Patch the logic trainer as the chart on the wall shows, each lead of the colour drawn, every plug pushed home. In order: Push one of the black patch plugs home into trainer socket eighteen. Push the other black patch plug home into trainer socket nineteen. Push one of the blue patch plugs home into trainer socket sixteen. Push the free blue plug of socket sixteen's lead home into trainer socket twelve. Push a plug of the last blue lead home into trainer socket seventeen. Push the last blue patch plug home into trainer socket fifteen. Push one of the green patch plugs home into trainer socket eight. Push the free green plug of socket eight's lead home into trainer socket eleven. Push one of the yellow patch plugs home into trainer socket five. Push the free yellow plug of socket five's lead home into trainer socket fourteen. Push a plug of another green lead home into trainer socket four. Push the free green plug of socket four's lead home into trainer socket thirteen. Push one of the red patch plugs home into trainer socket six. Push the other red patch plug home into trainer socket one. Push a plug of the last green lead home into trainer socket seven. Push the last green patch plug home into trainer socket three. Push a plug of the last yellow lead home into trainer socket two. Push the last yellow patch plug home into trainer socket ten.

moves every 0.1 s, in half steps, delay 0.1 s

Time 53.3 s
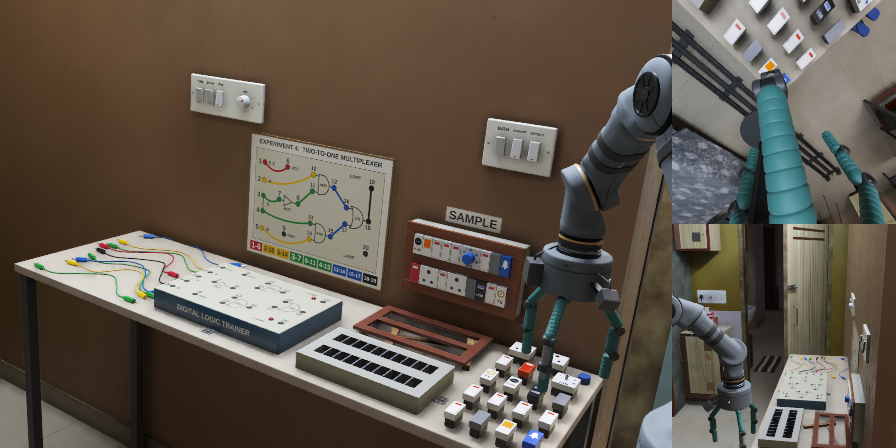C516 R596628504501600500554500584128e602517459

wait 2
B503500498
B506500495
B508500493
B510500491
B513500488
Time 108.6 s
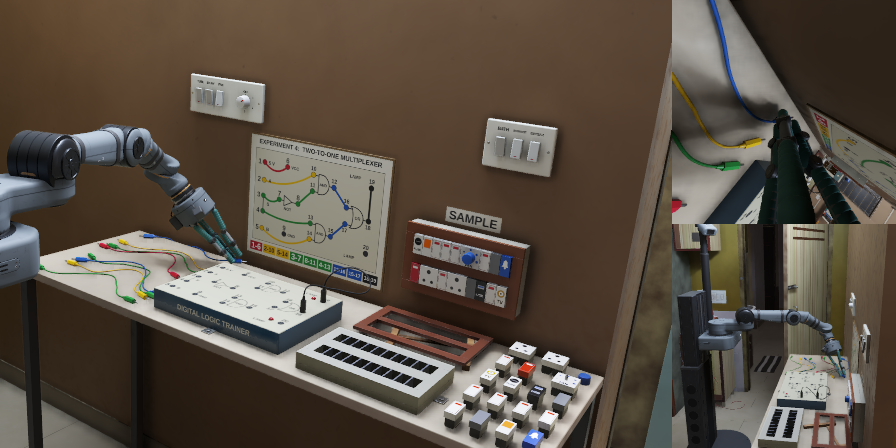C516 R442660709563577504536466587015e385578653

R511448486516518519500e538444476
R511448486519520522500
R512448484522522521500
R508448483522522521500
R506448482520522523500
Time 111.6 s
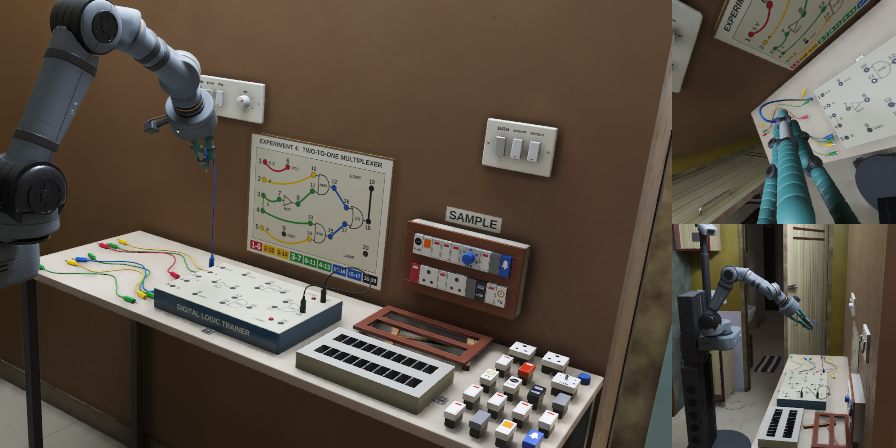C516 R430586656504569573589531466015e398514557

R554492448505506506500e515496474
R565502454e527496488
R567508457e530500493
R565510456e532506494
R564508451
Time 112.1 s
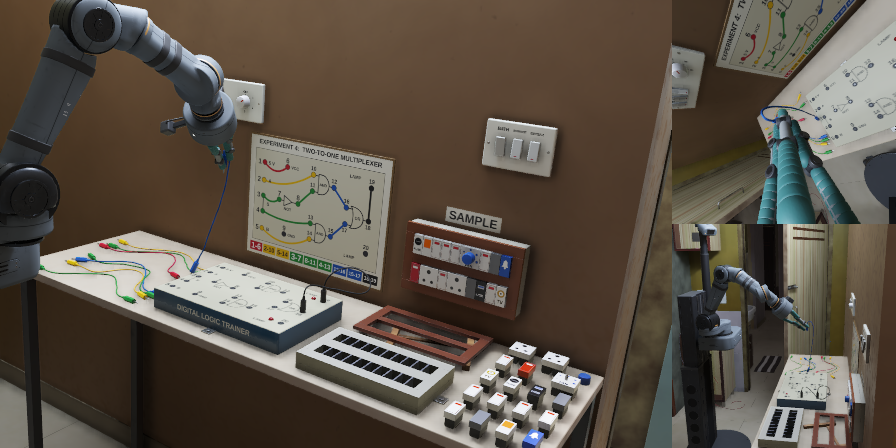C516 R445584642504565576585538464015e403513549

R563512452
R566518452
R571526448
R575534443
R572548447
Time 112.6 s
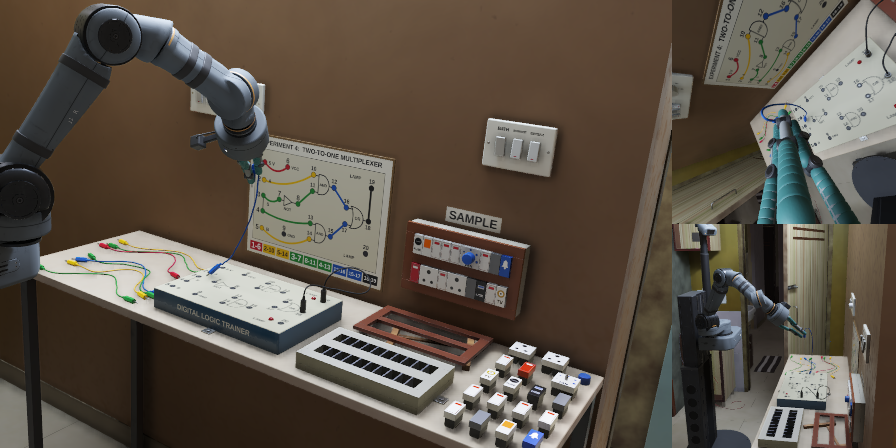C516 R464589628504565576585538464015e415519545

R568564456
R559580474
R547592490
R534600505
R524600515
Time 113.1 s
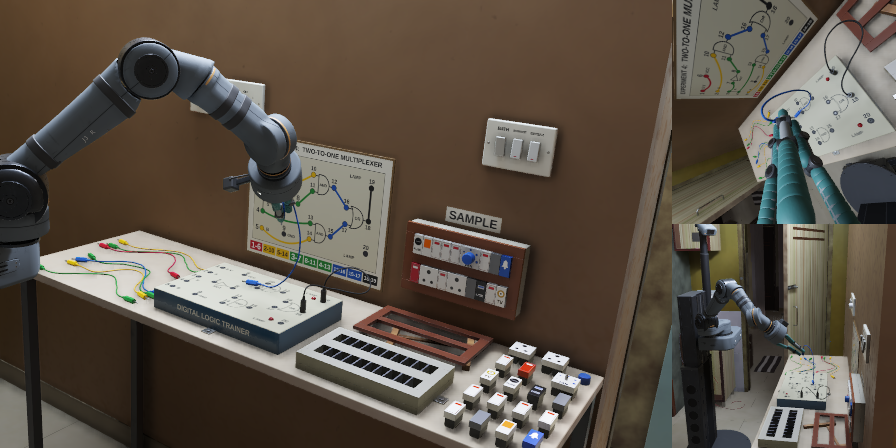C516 R479609620503564576585538464015e431533546

R515592516
R510584513
R506576509
R502568507
R500564503
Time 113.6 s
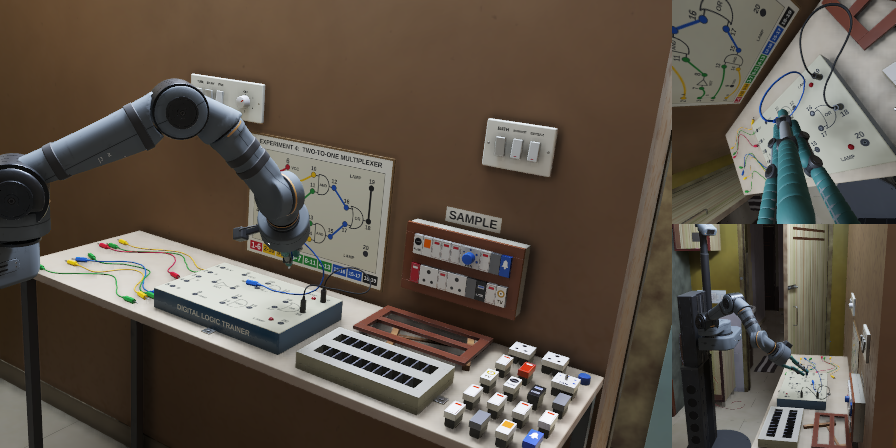C516 R483633623504564576585538464015e440548550

R500560500
R500546500
R500528500
R500512500
hold
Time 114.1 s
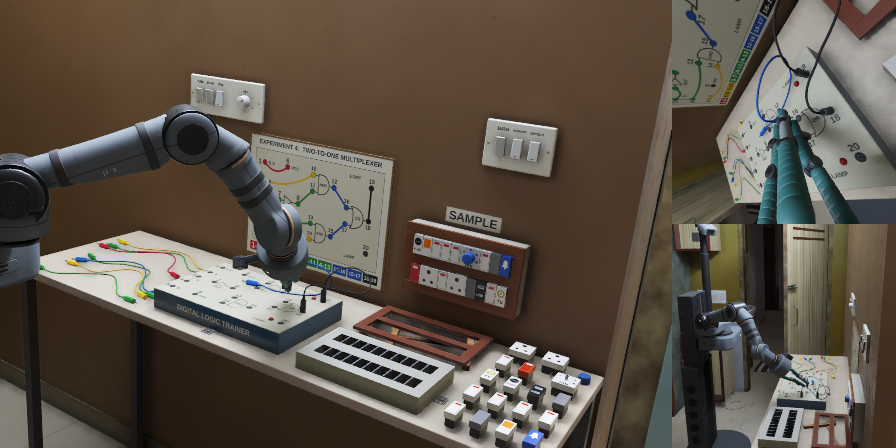C516 R483645623504564576585538464015e442555551

R500500500
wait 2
R497506500
R494512501502500501500
R493514500
R494516498500500503500
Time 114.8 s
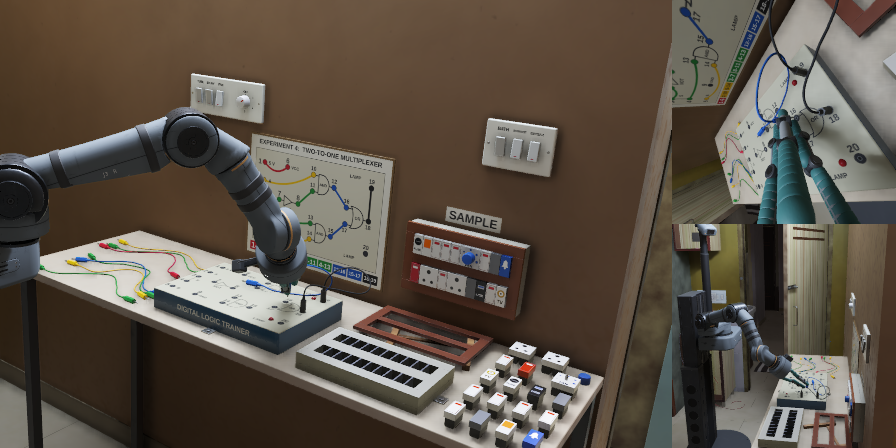C516 R483647623504564577585538464015e442556552

R496514499500500503500
R499512502
R500510500
R500510500
hold
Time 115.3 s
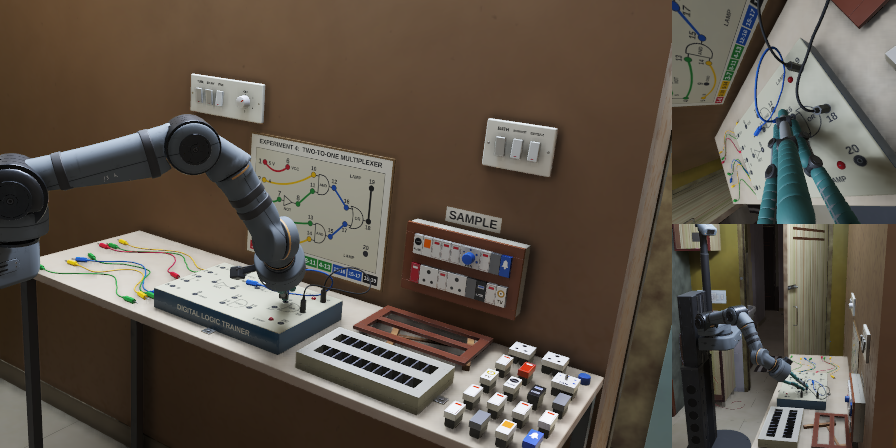C516 R482650623503563577584540464015e443560552

hold
R500506500496500499500
R500506500493500500500
R500508500487500500500
R500510500482500501500
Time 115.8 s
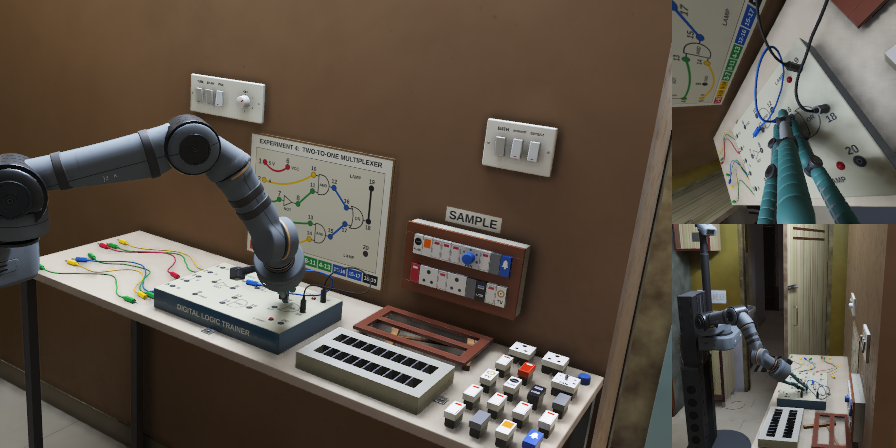C516 R482650623503565575584539463015e443558553

R498512499479500502500
R498512499479500502500
R500510497482500501500
R500512497487500500500
R498514496492500501500
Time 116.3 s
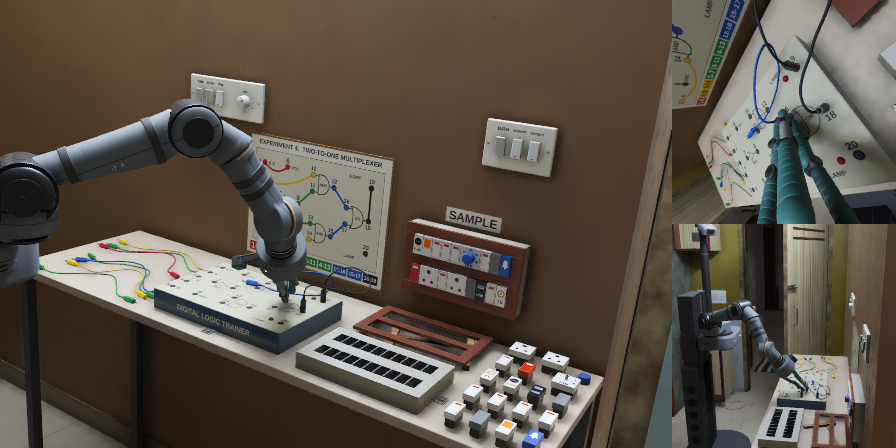C516 R482651624503576565584534458015e443553558

hold
R498508496
R498502496494500501510
R498500499492500501506
R499496502487500500500
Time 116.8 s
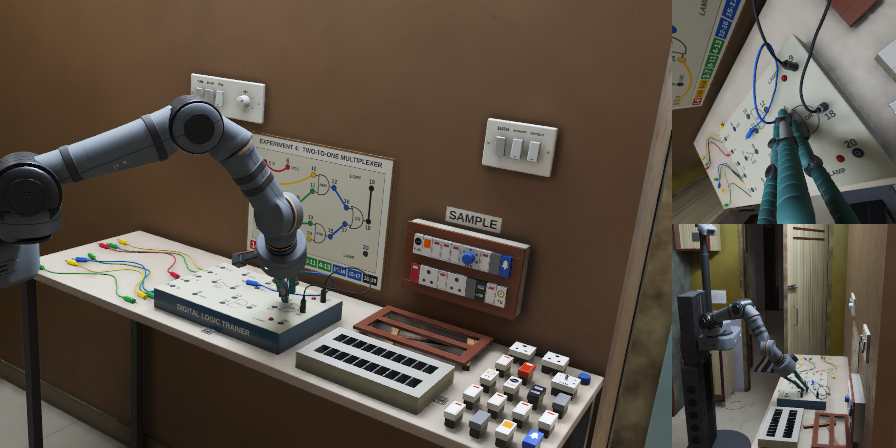C516 R482651623503578563584532456017e443551559

R499494502477500500500
R499494502469498502500
R501494506469498502500
R501494508469500502500
R502494507467500500500
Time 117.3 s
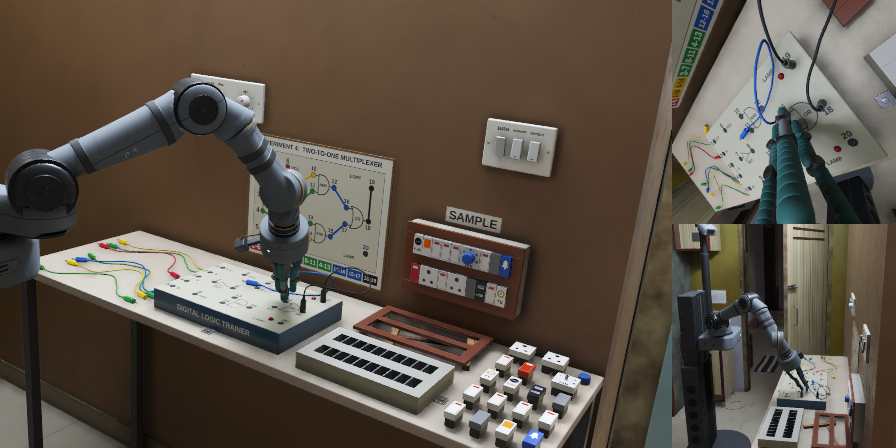C516 R482649624501590543584523451021e442543573

R500494507467500500500
R501492508467500500500
R501492506467500500500
R502494504470500500500
R502494504472500501500
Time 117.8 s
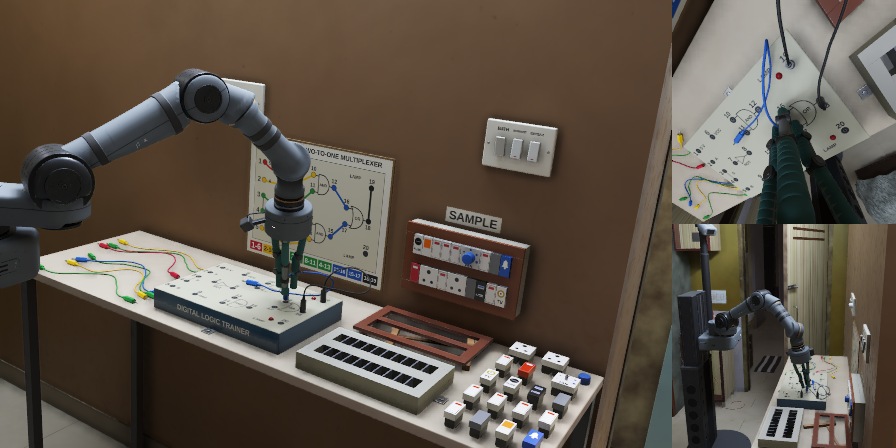C516 R482647625500599516584508447021e440544589

R500496503476500499500
R500496503481500498500
R499498502490500500500
R500500500
hold
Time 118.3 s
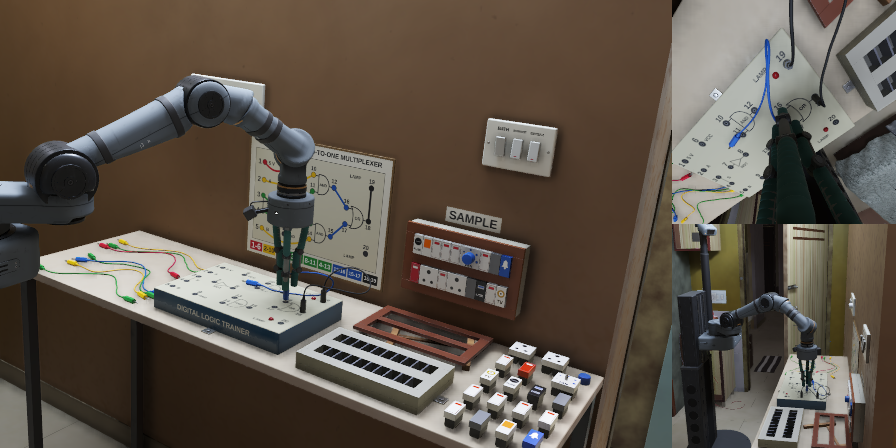C516 R482646626500600499584500446021e439547596

R500500500500500500479
hold
hold
hold
hold
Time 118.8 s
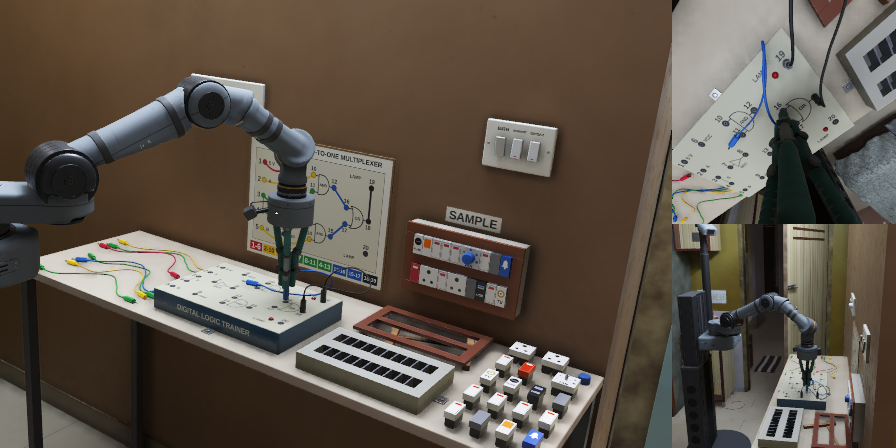C516 R482646626500600499584500446007e439547596

hold
hold
hold
hold
R500500500
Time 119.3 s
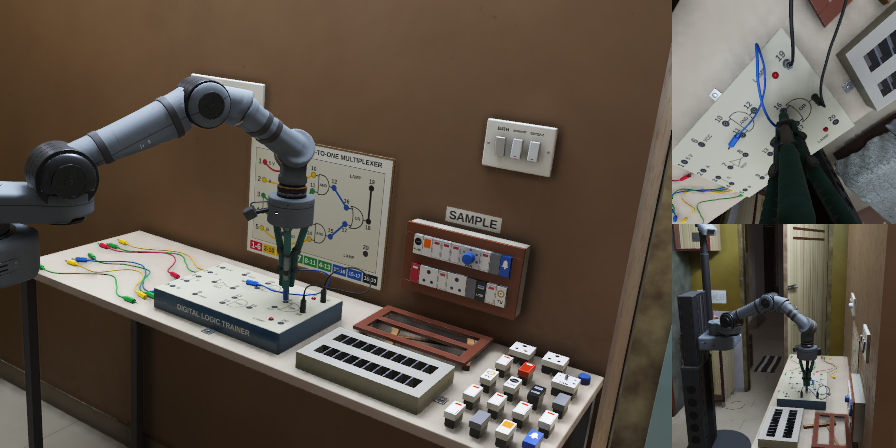C516 R482646626500600499584500446005e439547596

R500502500
hold
R500504500
R500510500
R500518500
R500524500
R501530498
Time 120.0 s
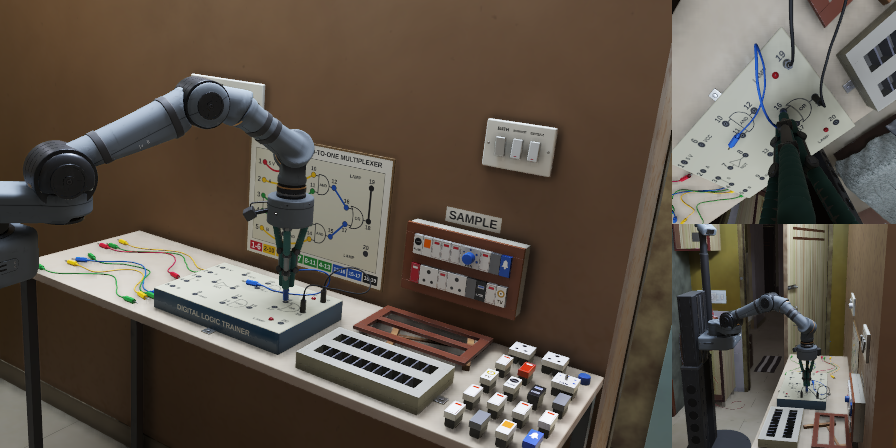C516 R482647626501600500584499446005e439547597

R501536498
R501536498
R498540499
R498548499
R500554500
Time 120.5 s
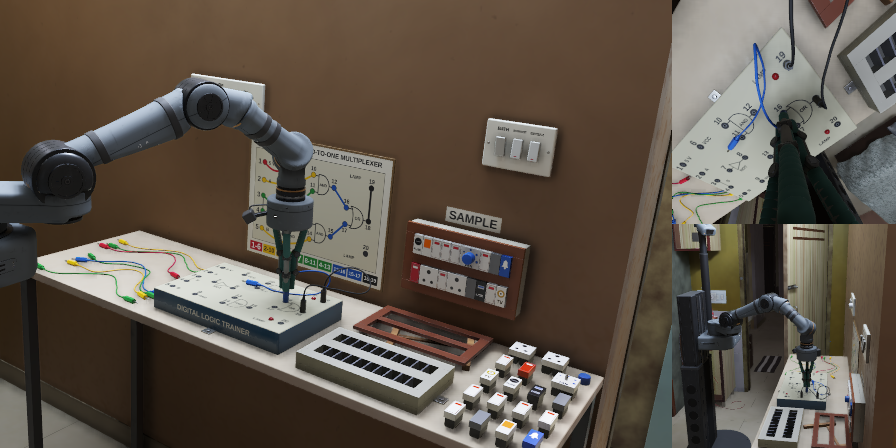C516 R483648626502600501584499446006e440548597

R500558500
hold
hold
R500530500
R500510500498500503516
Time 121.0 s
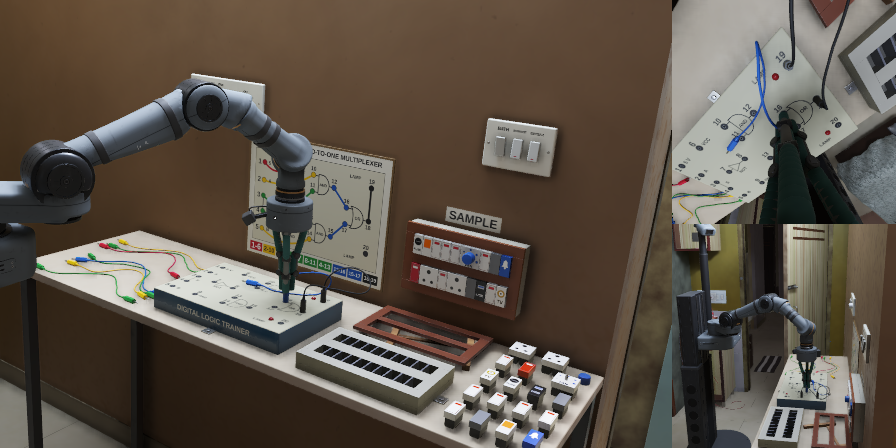C516 R483649626501600500584499446006e440549597

R500504500
R500502500
R500502500
hold
hold
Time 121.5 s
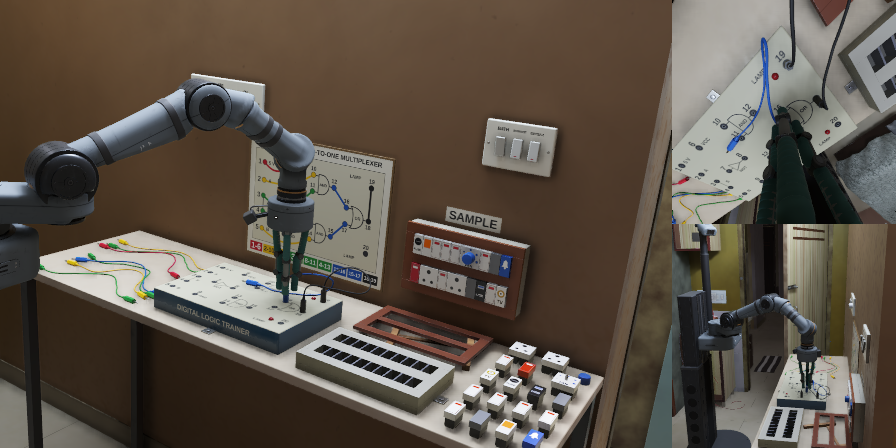C516 R483649626500600500584500446022e439548597

R500498500
R500490497
R499480494
R499466494
R500452497
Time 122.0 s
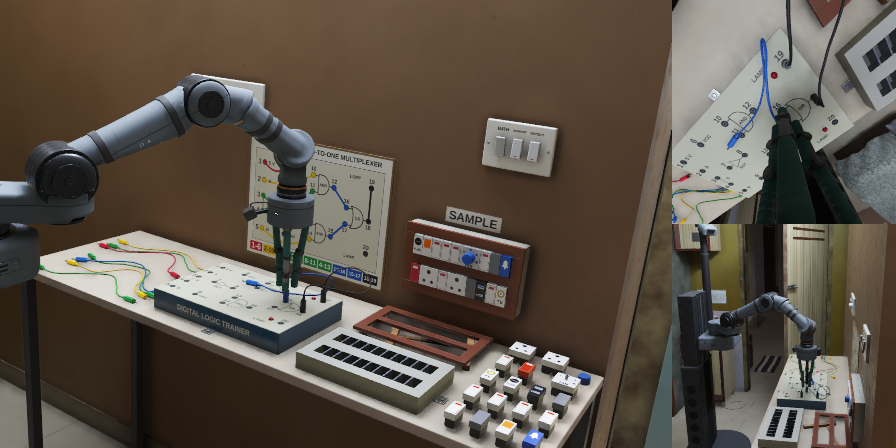C516 R483644625500600500584500446022e439545596

R499434502500500503500
R496424509504500505500
R488440519509506514500
R480466527518510523500
R478500529521510528500
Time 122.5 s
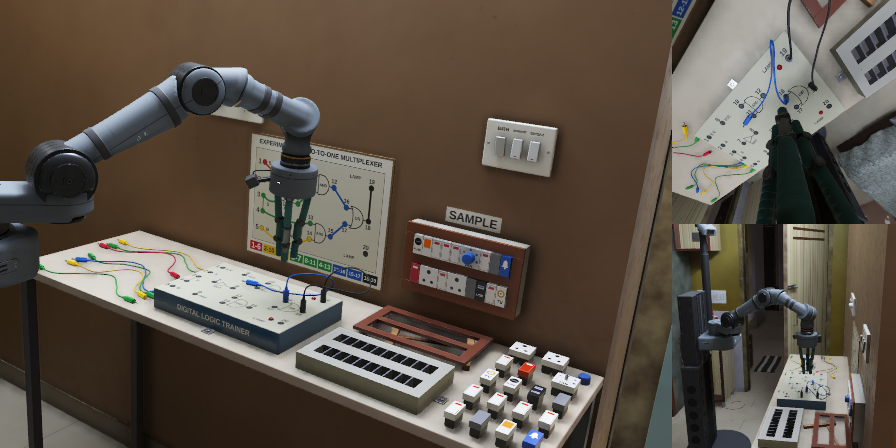C516 R480628629491599507581512443022e438542593

R477524528523510530500
R477536528524512528500
R477536528524512528500
R476534525524512528500
R479534524524512528500
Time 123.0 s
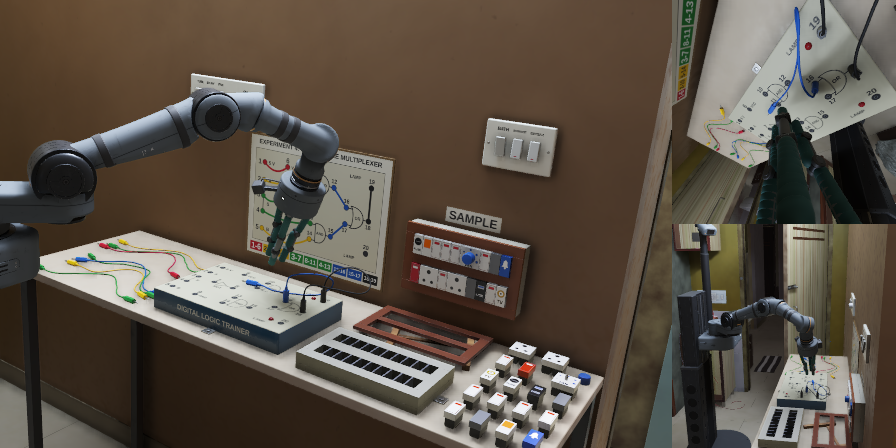C516 R473636637467590530568544441022e447554590

R482528521521510526500
R484524518517508520500
R488516513512506514500
R494510508507504508500
R498504503503502502500
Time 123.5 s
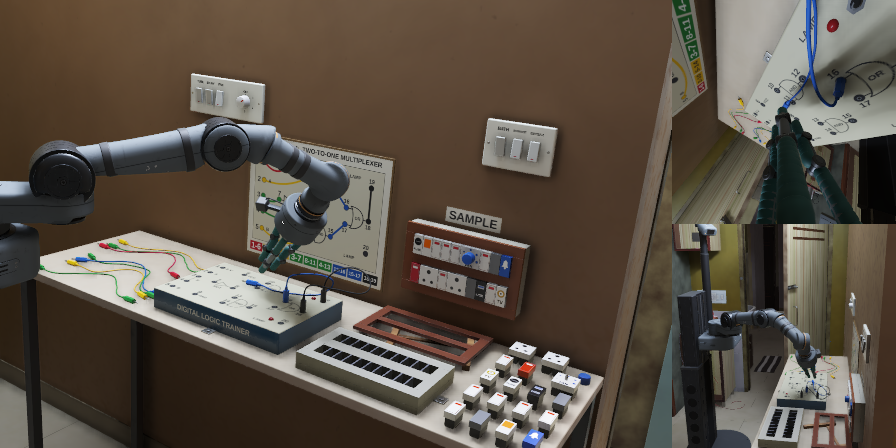C516 R470642641456578544554563444022e451565587

hold
R500500500
hold
R499502502
R495506504500498500500
R488510509502496501500
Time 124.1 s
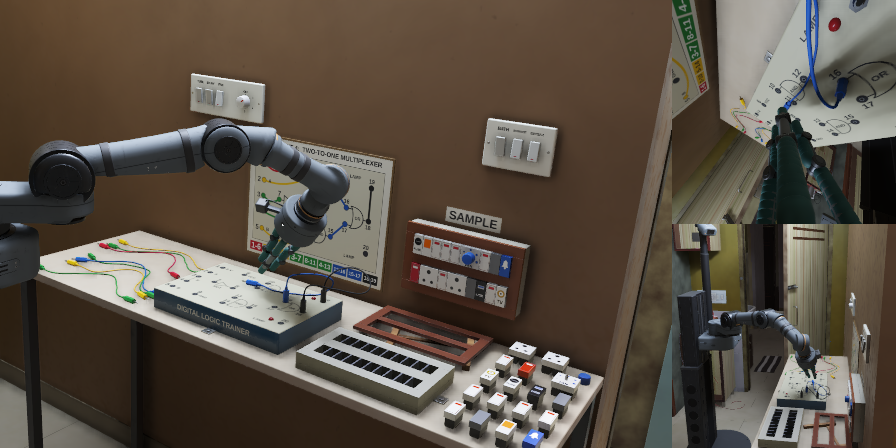C516 R470642641456578545554563445022e451565587

R477518518502492501500
R470526523502488501500
R473528520500490500500
R482526514499494502500
R490522507500496500500
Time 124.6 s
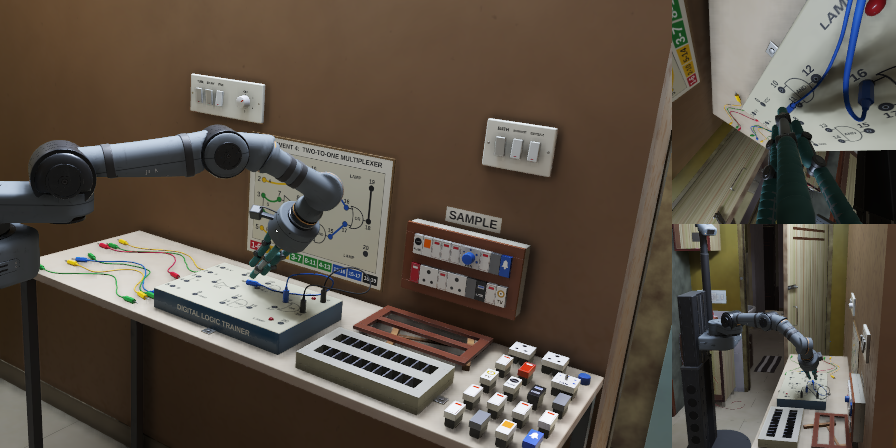C516 R463648646451577542558564449022e450570592

R496522502
R499520502
R500516500500500500500
R500510500
hold
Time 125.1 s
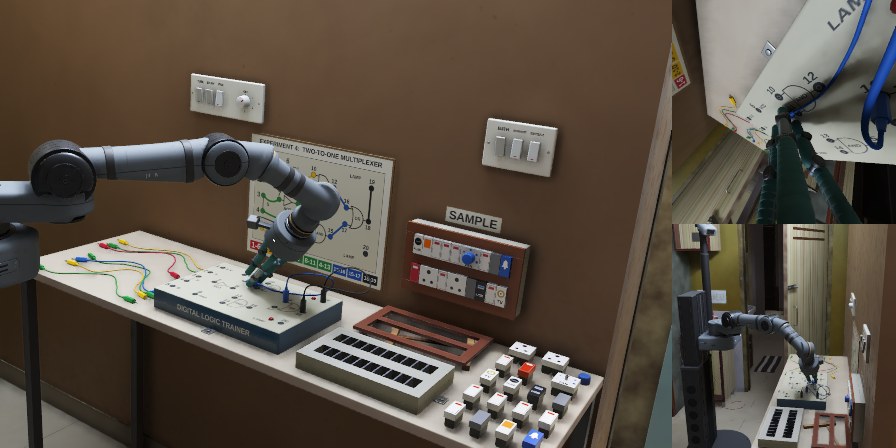C516 R462653646451577541558564450022e450574593

hold
R503504500500500500478
hold
hold
hold
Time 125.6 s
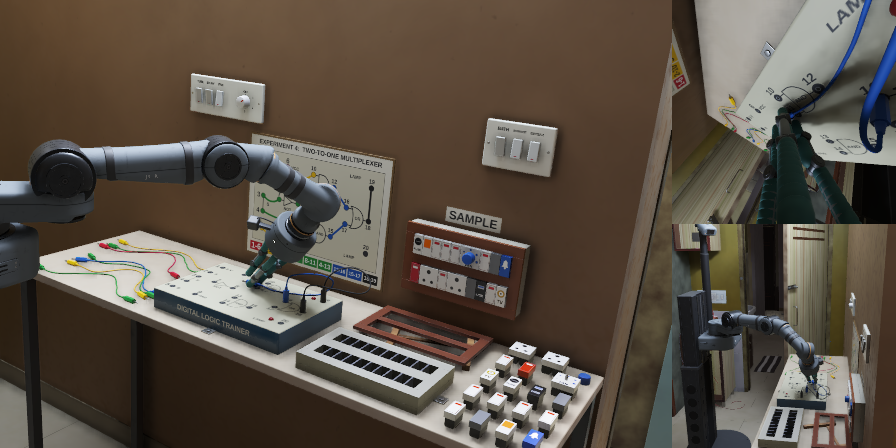C516 R462653646450577541558564450018e450574593

hold
hold
hold
hold
hold
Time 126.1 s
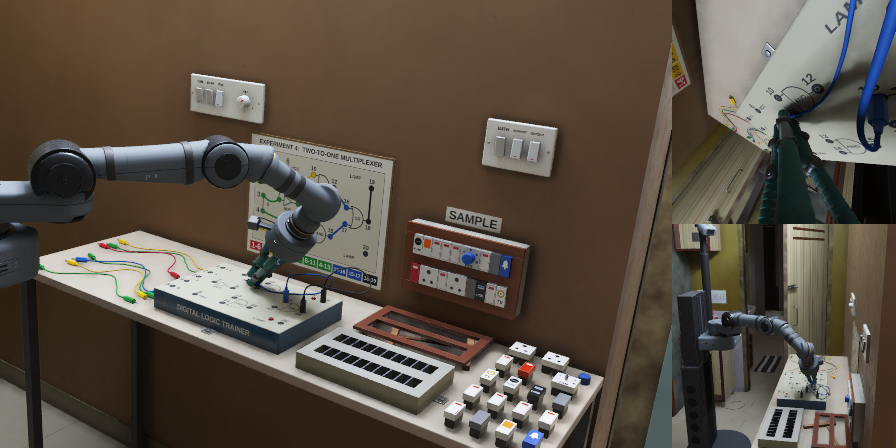C516 R463653646451576541558564450013e450574592

hold
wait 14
R499496502
R499484502498500499500
R502470501496500495500
R503462500491500488500
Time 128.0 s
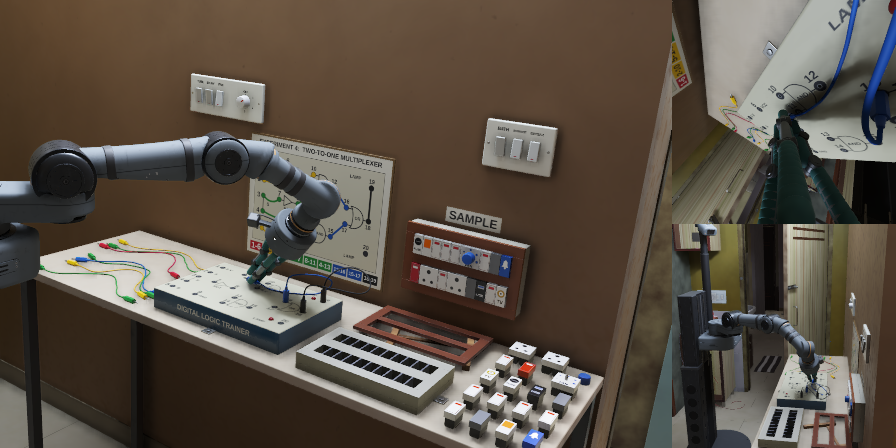C516 R463650647452578540559563450013e449569593

R503466500486500482500
R503472500481500476500
R503474500479500472500
R503472500479498472500e457436520
R506472499479500472500
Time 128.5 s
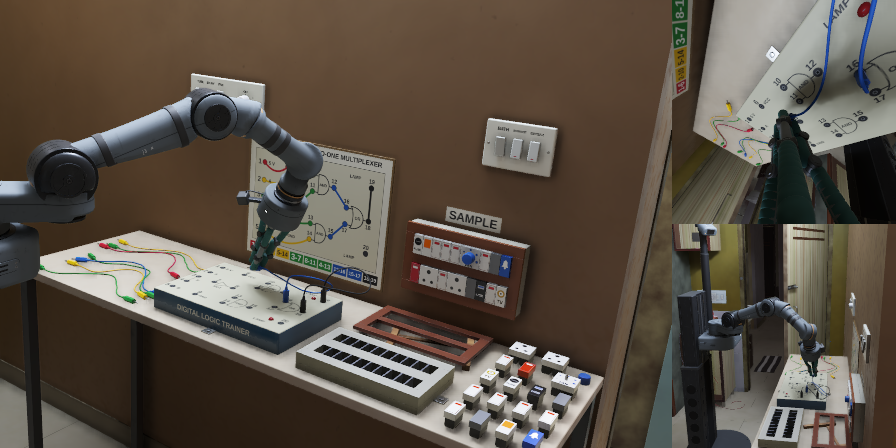C516 R464642646471592526571539441013e440549597

R507474498477500470500
R506476499477500470500
R506480499477500470500
R508482499478500473500
R510482497478500473500
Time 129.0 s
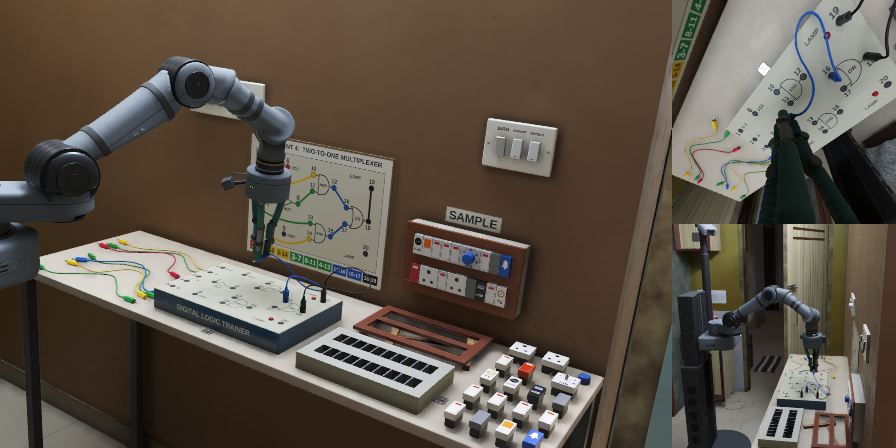C516 R465636646496600508577509437013e430539603

R511486496477500470500
R511488496478500469500
R511490496477500470500
R514490495477500470500
R514494495477500470500
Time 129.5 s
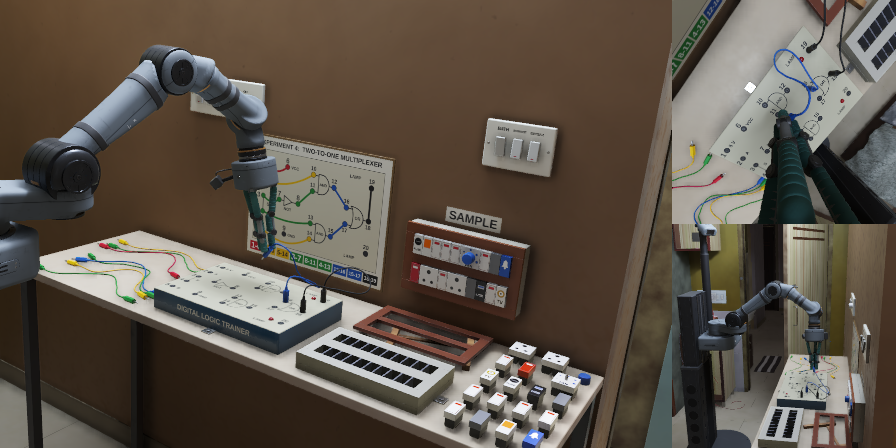C516 R469632645526596487574472439013e418535613

R515496494477500470500
R515496494477502470500
R515496494478502469500
R515496494478500469500
R515498494477500470500
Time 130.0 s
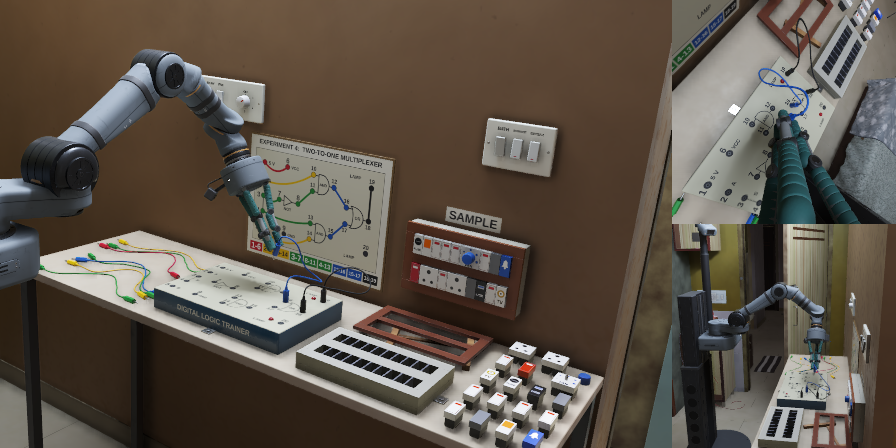C516 R474630643551580469561441448013e411539624

R513504492479502472500
R512514494482500474500
R508534496484500481500
R505552496490500487500
R504562498
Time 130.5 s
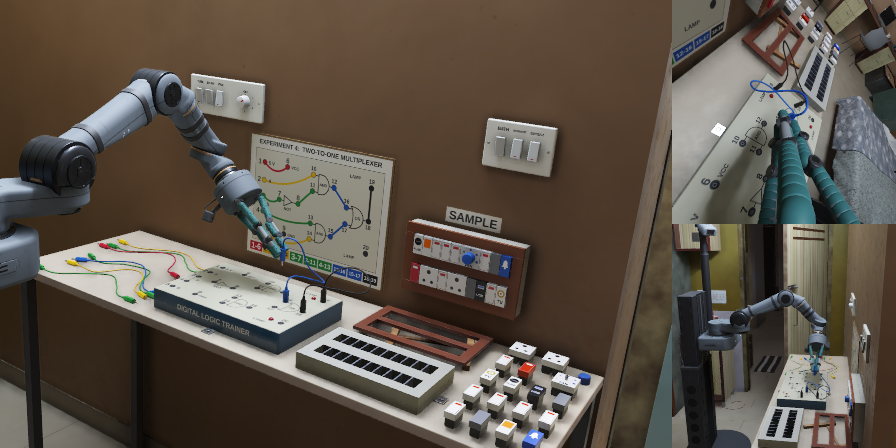C516 R477636642565563457547422458013e409552634

R500560500
R498544499
R500528500
R500514500
hold
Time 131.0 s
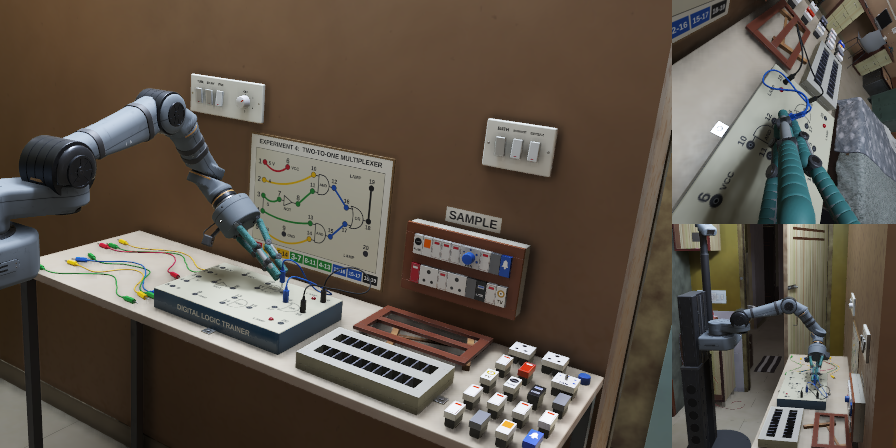C516 R477647642566562457547422458013e410559636

hold
hold
R503506500498500499500
R504512501
R503514502500500497500
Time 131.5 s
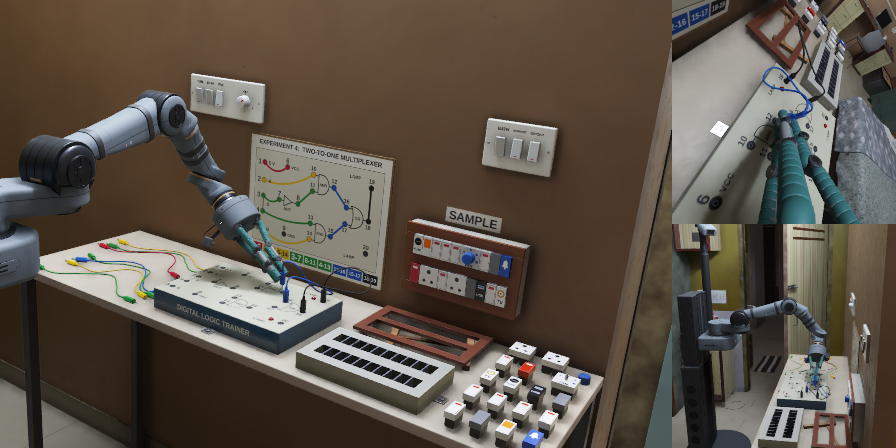C516 R477648642566562457547422459013e410561637

R500512500
R500510500
R500508500
R500506500
hold
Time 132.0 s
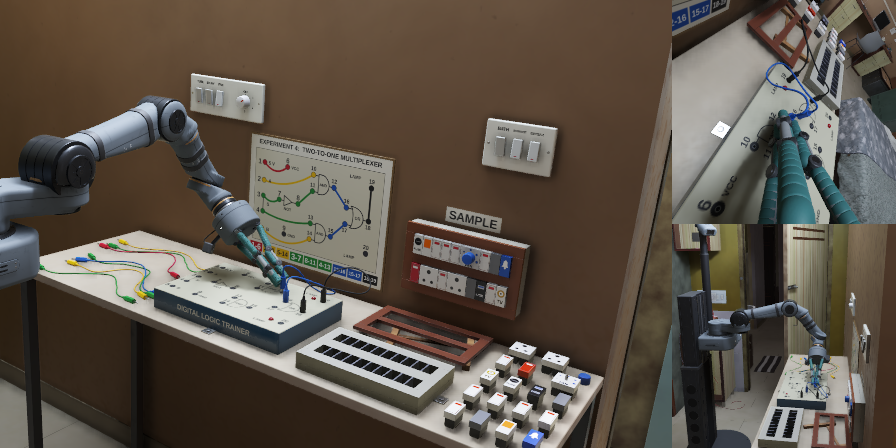C516 R477650642567561457545421459013e410563638

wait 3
R500506500502500504500
R500506500504500508500
R500506500509498514500
R500508500513500520500
R503508500515500524500
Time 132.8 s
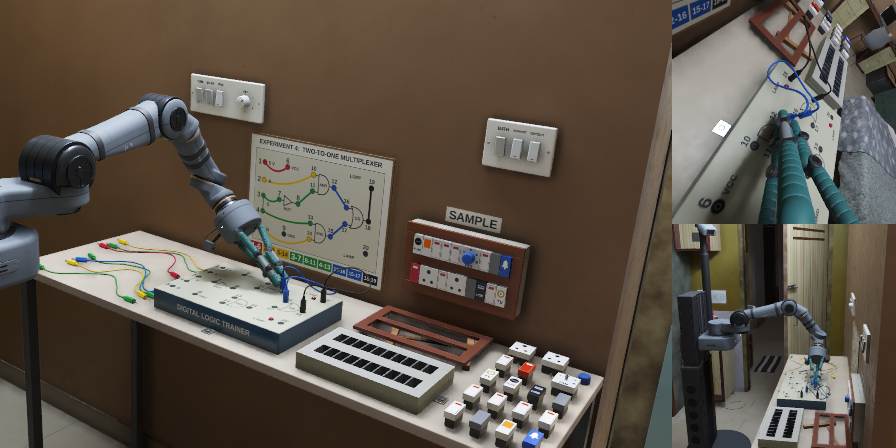C516 R477651642563567460550426456013e412559635

R502508501514500525500
R502508501511500518500
R500510503509500512500
hold
hold
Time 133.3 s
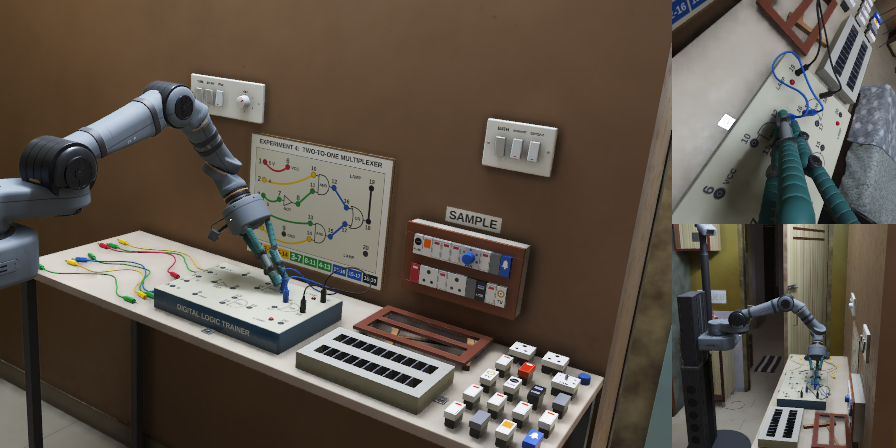C516 R478651642552579467560439449013e416554630

R499506502
R499502502502498504510
R499498502504500508508
R500496503508500513500
R503494500513500520500
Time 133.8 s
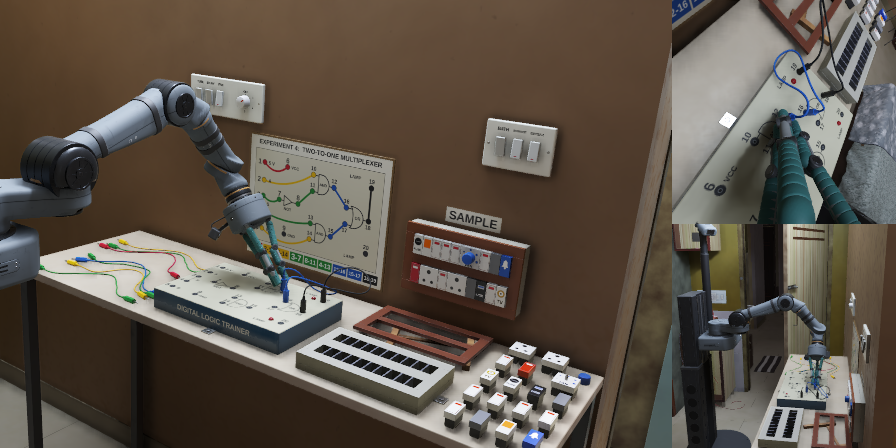C516 R477650642549581468562442448021e417552628

R502494497516500525500
R506494495518498529500
R508492496517494530500
R509490494519492532500
R508490493518492533500
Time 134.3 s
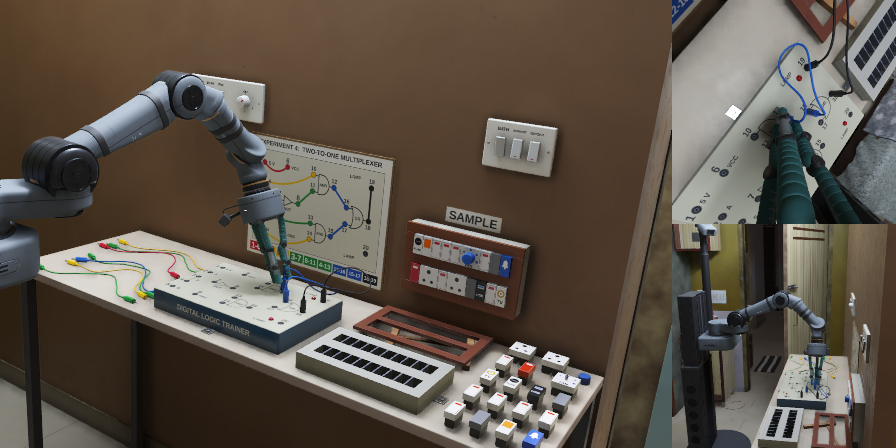C516 R478649641528594482575467443021e426547617

R508490493519492532500
R506492495517494530500
R505492496515494524500
R502496497511494518500
hold
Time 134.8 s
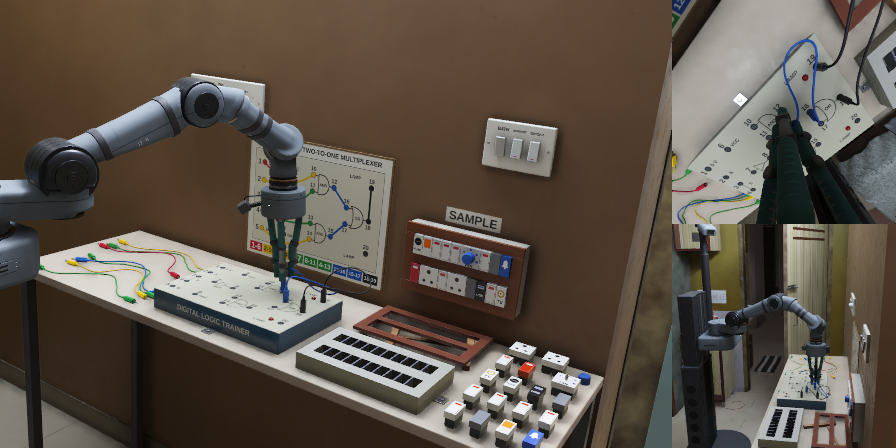C516 R480646640503600498584496445021e436550608

R501500498502500504500
hold
R500500500500500500479
hold
R500502500
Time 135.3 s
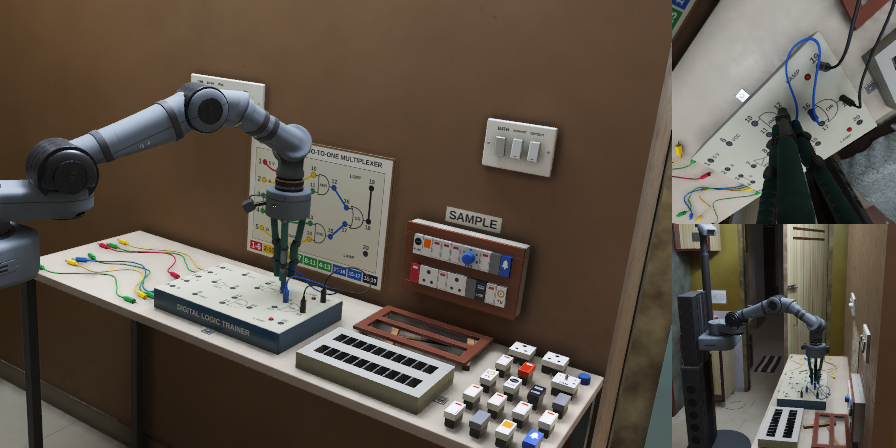C516 R480646640500600500584500446021e436551607

hold
hold
hold
hold
hold
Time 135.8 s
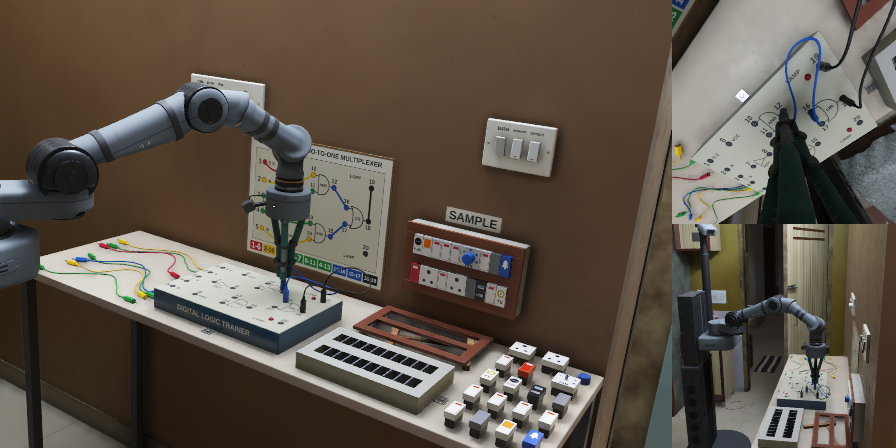C516 R480646640500600500584500446006e436551607

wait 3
R500502500
R500504500
R500512500
R500520500
R500528500
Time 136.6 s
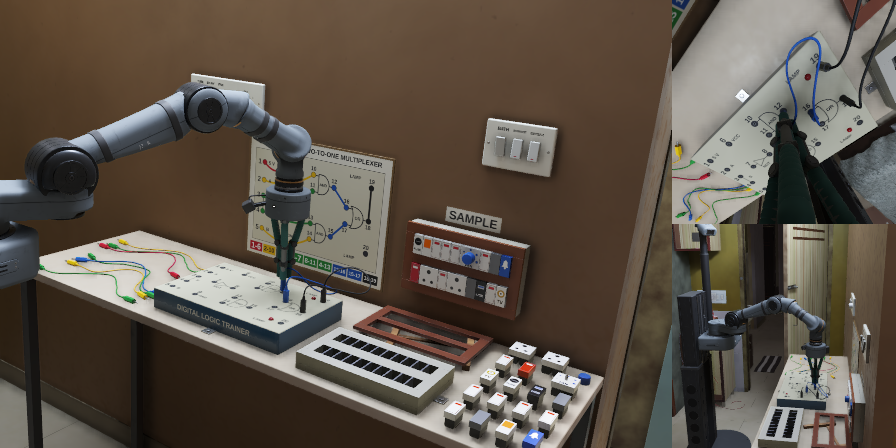C516 R480646640500600500584500446005e437551607

R500534500
R501538498
R501540498
R500548497
R498554499
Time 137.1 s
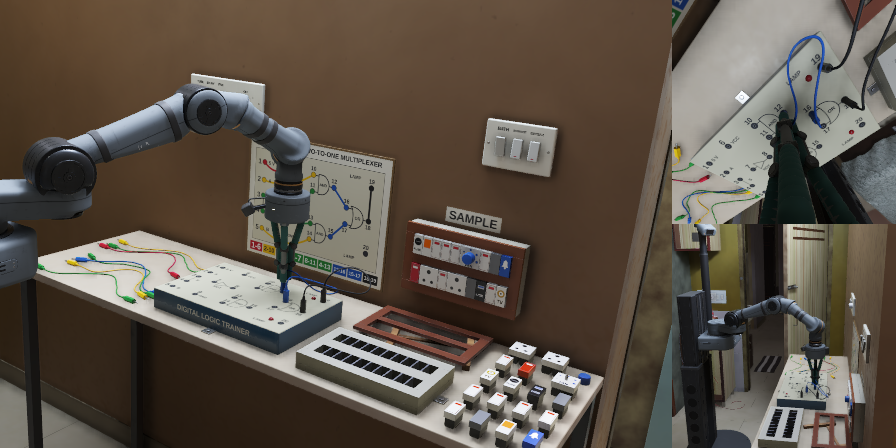C516 R480648640501600501584500446005e437552607

hold
hold
hold
R500528500
R500510500498500503516
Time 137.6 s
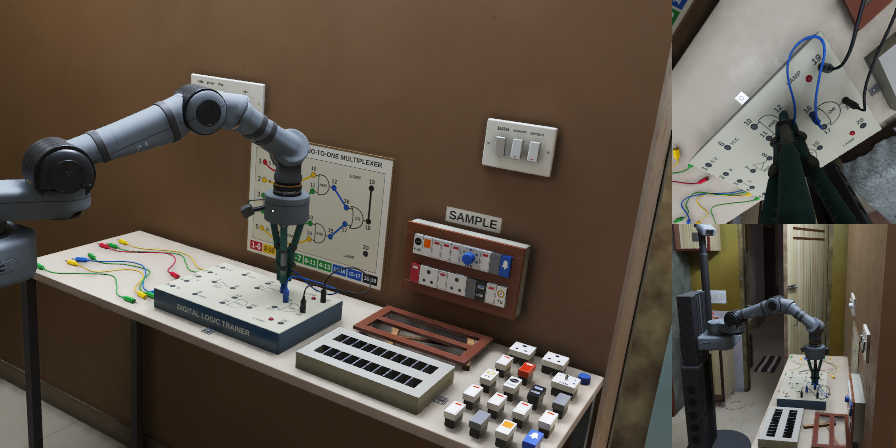C516 R480649640501600500584499446006e437553607

R500504500
R500502500
hold
hold
R500500500
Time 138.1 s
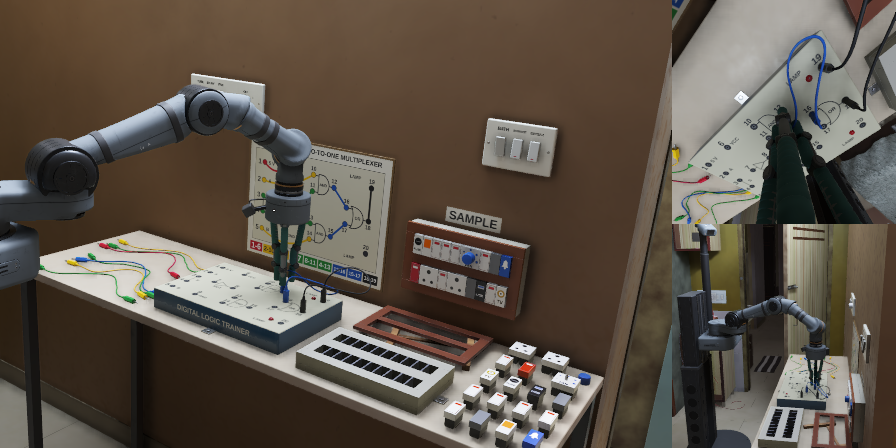C516 R480649640500600500584500446022e437552607

R497496500
R496490502
R496480502500500500503
R495468504500500500503
R495456504
